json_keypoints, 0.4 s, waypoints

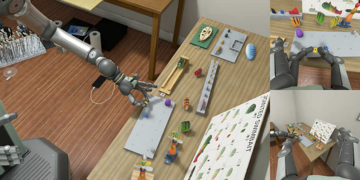R 478 -98 414, 55 83 -7, 83 -54 16, 126, tips 0 -75 145, 23 74 147, 0 74 147, -23 74 147. L 553 462 58, 83 13 -54, 15 -99 -1, 10, tips 0 16 145, 23 -91 139, 0 -12 146, -23 -91 139. Base. Camera 971 -262 1075, -36 55 -75, 82 57 3
{"right": {"points": [411.6, -198.0, 423.0, 417.6, -59.1, 403.0, 538.5, -137.9, 425.7], "thumb": [0.0, -75.3, 145.1], "index": [23.0, 73.6, 146.7], "middle": [0.0, 73.6, 146.7], "ring": [-23.0, 73.6, 146.7]}, "left": {"points": [453.2, 446.0, 123.4, 554.9, 446.9, 57.9, 550.4, 476.4, 58.0], "thumb": [0.0, 15.9, 145.1], "index": [23.0, -90.7, 138.6], "middle": [0.0, -11.6, 146.5], "ring": [-23.0, -90.6, 138.9]}, "base": [0.0, 0.0, 0.000]}

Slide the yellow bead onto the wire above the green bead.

{"right": {"points": [411.9, -198.4, 422.6, 417.9, -59.4, 402.7, 538.8, -138.2, 425.5]}, "left": {"points": [507.5, 413.7, 188.6, 608.5, 416.8, 123.0, 605.8, 437.2, 123.1], "thumb": [0.0, 11.3, 143.3], "index": [23.0, -89.5, 138.6], "middle": [0.0, -6.0, 144.4], "ring": [-23.0, -94.2, 136.2]}, "base": [-0.1, 0.0, 0.000]}
